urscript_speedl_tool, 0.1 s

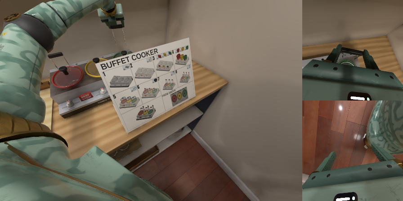R 276 901 -246, -13 97 -22, -87 0 49, 110. L -197 193 719, -7 69 72, 99 -5 15, 65. Base. Head 30 50. Camera 1309, 0 77 64, 100 0 0

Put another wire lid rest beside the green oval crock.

speedl(in_tool([0.000, 0.000, 0.000, 0.00, 0.00, 0.00]), a=5) # right
rq_move(0) # right
speedl(in_tool([-0.035, -0.016, -0.014, 0.27, 0.07, -0.15]), a=5) # left
rq_move(118) # left
set_base([0.000, 0.000, 0.00])
set_head([0.00, 0.00])
